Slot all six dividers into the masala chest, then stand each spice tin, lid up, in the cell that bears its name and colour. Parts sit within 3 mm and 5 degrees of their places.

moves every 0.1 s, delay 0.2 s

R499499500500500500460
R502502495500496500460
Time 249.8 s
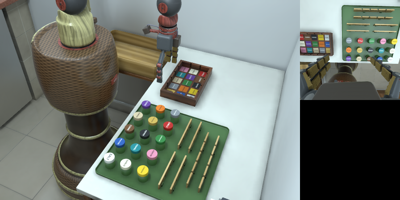C542 R509674485499600500465500406132e447530525

R507507486500490499460
R510511479500485499500
R512513476500482500460
R513513475499481500460
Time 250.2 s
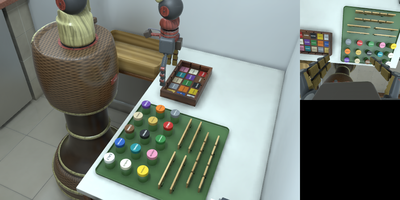C542 R512676482500600501475501403128e450531523

R513513475499481499460
R512513475499481499460
R512513475499481499460
R513513475499481499460
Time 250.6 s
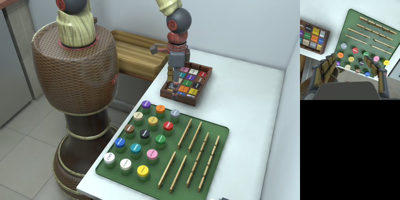C542 R518683471500600501504501400094e458537514

R513514475499481500460
R513514475499481500460
R513513475499481499462
R513513475499481499500
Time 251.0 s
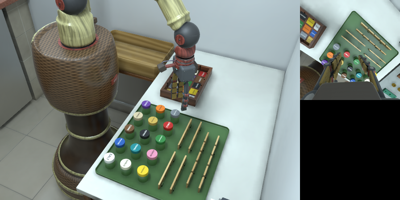C542 R524690459499600501533501406057e465545506

R512513476499481500500
R513514476499481500500
R513513476500481499500
R513514476500481499500
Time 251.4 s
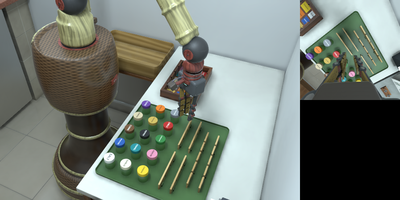C542 R530696448499600500559501419024e471553498

R512515476499481499500
R511517478499481499500
R512518479499481499500
R511522482499484499500
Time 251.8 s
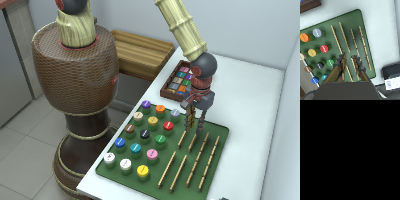C542 R536704437499600501580501439024e476563490

R509526484499488500500
R506524489499493500500
R503518495499497499500
R500509499
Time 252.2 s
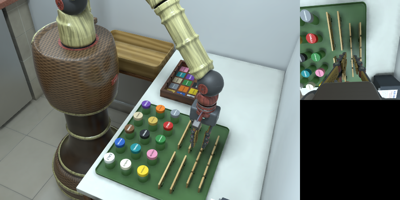C542 R541715429499600501591501458024e481575484

hold
hold
hold
hold
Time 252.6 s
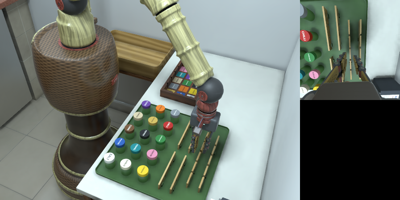C542 R542719428500600501591500460024e483580482

hold
R499498502
R499497503
hold
hold
